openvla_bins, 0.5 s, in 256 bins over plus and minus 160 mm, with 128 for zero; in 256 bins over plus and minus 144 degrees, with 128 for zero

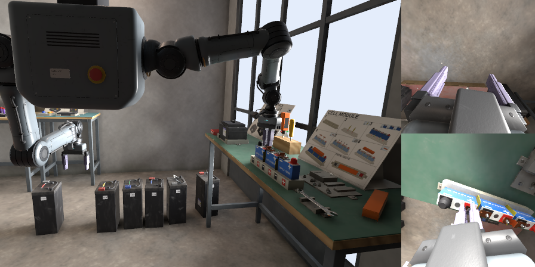R 307 45 1104, -3 98 18, 67 16 -73, 12. L -643 173 1242, -3 98 19, 100 2 7, 94. Base. Camera 1175, 3 -98 -19

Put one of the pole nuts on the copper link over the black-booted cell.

129 129 126 127 151 132 1 128 128 128 128 128 128 255 128 128 128
